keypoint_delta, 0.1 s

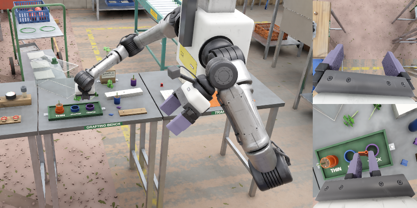R -323 919 1605, -10 82 56, 98 0 18, 19. L 64 493 767, -68 71 -16, -15 7 99, 94. Camera 1020, 3 51 86, 100 -5 0

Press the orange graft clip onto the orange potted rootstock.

R488504486463483501445483516 L500500500500500500500500500
